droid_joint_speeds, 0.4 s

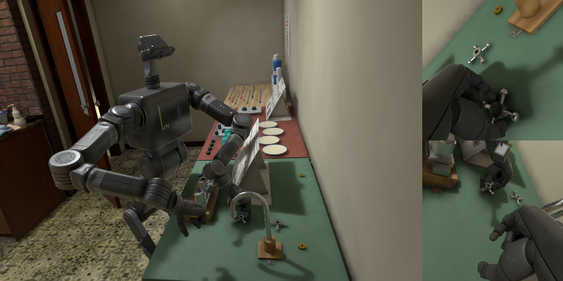R joints 65 71 -78 92 116 -62 -68, 418 -338 132, 0 0 -100, 22 98 0, 22, tips 15 21 124, 15 72 125, 6 44 75, -10 40 66, -21 39 59. L joints 66 0 -102 82 -149 85 -72, 445 -77 18, 0 0 -100, -97 -24 0, 21, tips 15 -22 124, 15 -72 125, 6 -43 75, -10 -40 66, -21 -39 60. Torso joints 373. Base. Camera 978 -911 747, -57 74 -36, 81 57 -11

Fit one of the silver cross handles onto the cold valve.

[0.00, 0.00, 0.00, 0.00, 0.00, 0.00, 0.00, 0.78, 0.000, 0.000, 0.000, 0.000, 0.000, 0.000, 0.000, 0.000, 0.000, 0.000, 0.000, 0.000, 0.000, 0.000, 0.000, 0.00, 0.00, 0.00, 0.00, 0.00, 0.00, 0.00, 0.86, 0.000, -0.014, 0.000, 0.000, 0.013, 0.000, 0.000, 0.000, 0.000, 0.000, 0.000, 0.000, 0.000, 0.000, 0.000, 0.000, 0.000, 0.000, 0.000]
